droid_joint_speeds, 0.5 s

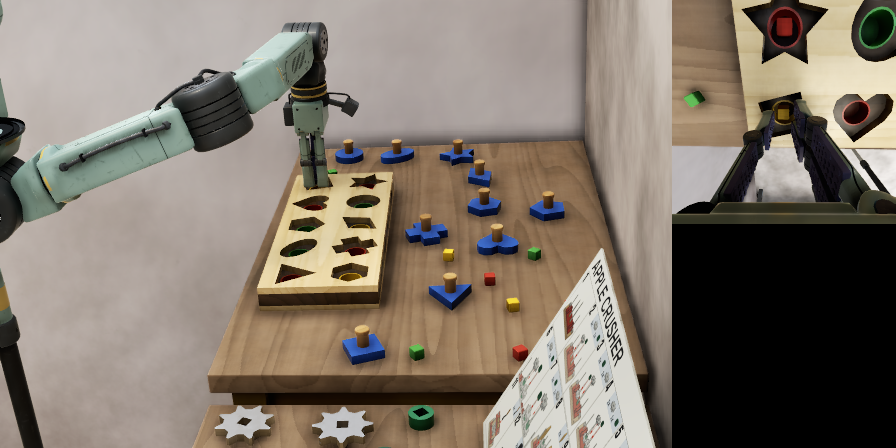R joints -2 108 -93 83 -71 89 81, 635 401 57, 0 0 -100, 5 -100 0, 22. Torso joints 591. Base. Camera 998 -1342 751, -17 90 -41, 98 15 -8

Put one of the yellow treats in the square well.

[-0.14, 0.09, -0.13, -0.13, 0.05, 0.33, -0.04, 0.47, 0.000, 0.000, 0.000, 0.000]
